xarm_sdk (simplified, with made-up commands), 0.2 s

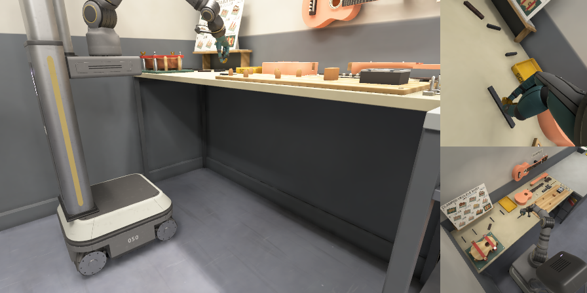R 496 -263 868, 0 0 -100, 95 30 0, 4, tips 13 27 104, 13 49 105, 6 38 52. Base. Camera -286 -1228 877, 58 74 -32, 78 -62 -1
arm.set_servo_cartesian([495.8, -262.7, 867.7, 179.8, 0.2, 107.4])
arm.set_gripper_position(40)
arm.move_thumb(13.0, 27.4, 104.1)
arm.move_index(13.2, 49.4, 105.2)
arm.move_middle(5.7, 38.2, 52.3)
base.move(0.0, 0.0, 0.0)

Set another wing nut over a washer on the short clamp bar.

arm.set_servo_cartesian([501.9, -190.9, 881.5, 179.8, 0.2, 106.4])
arm.set_gripper_position(0)
arm.move_thumb(13.8, 40.6, 99.9)
arm.move_index(15.2, 36.1, 100.6)
arm.move_middle(5.7, 38.2, 52.1)
base.move(-0.2, -0.1, 0.0)
